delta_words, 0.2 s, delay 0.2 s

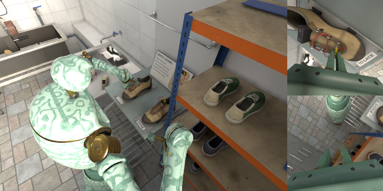R 75 686 245, -17 99 2, 14 0 99, 34. L -133 882 896, 11 92 38, -55 37 -75, 7. Base. Camera 974, -1 74 67, 100 2 0

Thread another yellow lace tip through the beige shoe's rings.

R away 1 tipaway 0 L right 7 down 6 away 1 tipnear 1 cw 6 tipright 2 close 7 B500500500
